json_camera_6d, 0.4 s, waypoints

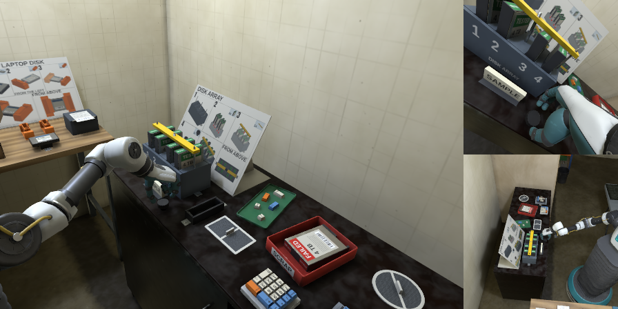R -217 129 952, -6 87 48, 76 -28 59, 45, tips 15 18 125, 24 78 125, 6 78 125, -10 41 66, -21 39 59. Base. Camera 638, 6 -87 -48
{"arm": {"position": [-0.217, 0.129, 0.952], "rotation": [-0.652, -0.400, 0.645, 0.756, -0.279, 0.592], "gripper": 0.045, "thumb": [0.015, 0.018, 0.125], "index": [0.024, 0.078, 0.125], "middle": [0.006, 0.078, 0.125], "ring": [-0.010, 0.041, 0.066], "little": [-0.021, 0.039, 0.059]}, "base": [0.000, 0.000, 0.000]}

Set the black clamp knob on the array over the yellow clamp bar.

{"arm": {"position": [-0.218, 0.151, 0.964], "rotation": [-0.651, -0.400, 0.645, 0.757, -0.279, 0.591], "gripper": 0.042, "thumb": [0.015, 0.018, 0.125], "index": [0.023, 0.075, 0.125], "middle": [0.006, 0.075, 0.125], "ring": [-0.010, 0.040, 0.066], "little": [-0.021, 0.039, 0.060]}, "base": [0.000, 0.000, 0.000]}
